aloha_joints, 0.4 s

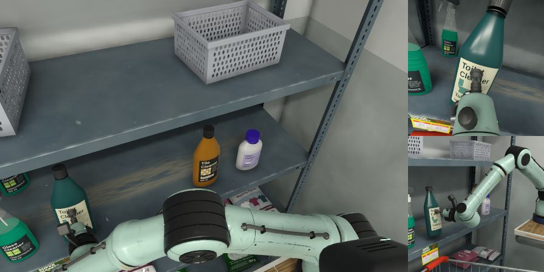R joints -76 57 -11 83 76 -67 116, 689 499 1065, 100 9 0, 8 -88 47, 0. Camera 118 427 1810, 63 -36 -69, -45 -89 5
[-1.326, 0.993, -0.190, 1.440, 1.323, -1.177, 2.017, 0.00]

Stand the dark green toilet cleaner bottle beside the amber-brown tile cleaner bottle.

[-1.320, 0.973, -0.201, 1.506, 1.292, -1.180, 2.070, 0.00]
